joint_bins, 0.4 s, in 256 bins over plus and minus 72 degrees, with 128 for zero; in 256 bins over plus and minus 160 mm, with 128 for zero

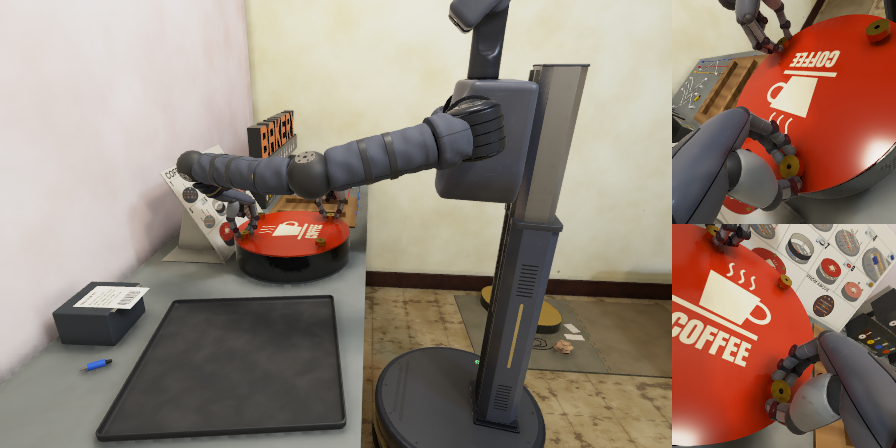R joints 49 18 -71 124 17 -110 80, 429 -8 103, 2 1 -100, 100 -5 2, 20, tips 16 28 124, 24 62 125, 6 64 125, -10 42 56, -22 42 51. L joints 73 21 -65 38 104 -98 -101, 615 181 104, -1 -3 -100, 46 89 -3, 20, tips 15 -28 124, 24 -64 125, 7 -62 125, -10 -43 56, -22 -42 51. Torso joints 652. Base. Camera 135 1036 504, 24 -90 -37, -97 -26 0

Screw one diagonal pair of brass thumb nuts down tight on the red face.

134 149 129 132 155 176 79 70 128 123 128 128 132 128 128 132 128 128 128 128 128 128 128 116 153 132 175 123 169 196 71 128 133 129 129 125 128 128 124 128 128 129 128 128 128 128 128 128 128 128
